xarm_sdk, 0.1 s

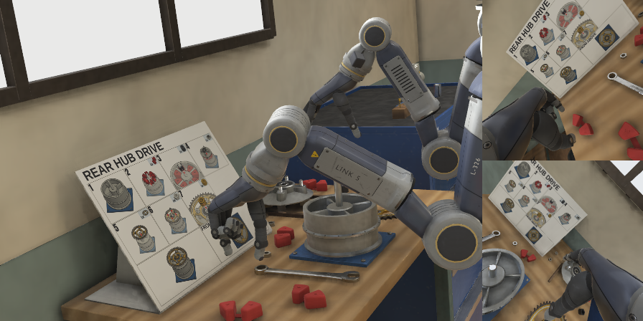R 452 -181 217, 0 0 -100, 100 0 0, 96, tips 15 -12 123, 21 106 124, 4 106 125, -13 107 122, -28 104 102. L 540 249 121, 3 11 -99, -95 31 0, 32, tips 15 -12 125, 15 -74 126, 6 -43 74, -10 -40 66, -21 -39 60. Base. Camera 171 1263 544, 32 -92 -24, -95 -29 -12
right.set_servo_cartesian([452.4, -181.2, 217.1, -179.9, 0.0, 90.0])
right.set_gripper_position(850)
right.move_thumb(14.9, -12.0, 123.1)
right.move_index(21.1, 105.6, 124.2)
right.move_middle(3.9, 106.2, 125.3)
right.move_ring(-12.6, 106.7, 121.6)
right.move_little(-28.2, 104.3, 102.2)
left.set_servo_cartesian([540.4, 248.9, 121.3, 179.9, 6.5, -107.9])
left.set_gripper_position(284)
left.move_thumb(15.3, -11.7, 124.9)
left.move_index(15.1, -74.5, 125.7)
left.move_middle(6.1, -43.2, 74.4)
left.move_ring(-9.7, -40.3, 66.1)
left.move_little(-21.4, -39.2, 59.6)
base.move(0.0, 0.0, 0.0)

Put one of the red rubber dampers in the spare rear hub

right.set_servo_cartesian([452.5, -181.2, 217.1, -180.0, 0.0, 90.0])
left.set_servo_cartesian([531.9, 254.2, 89.0, 180.2, 8.4, -112.9])
left.set_gripper_position(196)
left.move_thumb(15.3, -20.6, 124.9)
left.move_index(15.1, -69.9, 125.7)
left.move_middle(6.4, -43.9, 75.1)
left.move_ring(-9.5, -40.4, 66.7)
left.move_little(-21.2, -39.3, 59.8)
base.move(0.1, 0.0, 0.0)
